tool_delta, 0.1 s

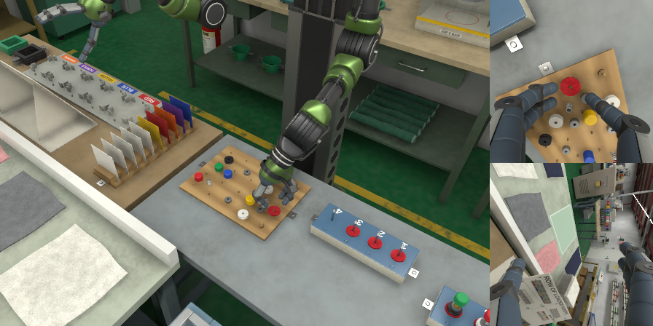R -480 495 994, -71 44 -55, -35 -90 -27, 126, tips 0 -75 146, 12 74 147, -12 74 147. L 69 844 729, 0 100 0, -91 0 -41, 38, tips 0 28 145, 12 -27 147, -12 -27 147. Base. Camera 897, -1 69 72, 100 1 0

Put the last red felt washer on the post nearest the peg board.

R500500500i500500500m500500500 L500499523500500500501t500500500i500500500m500499500 B500500500
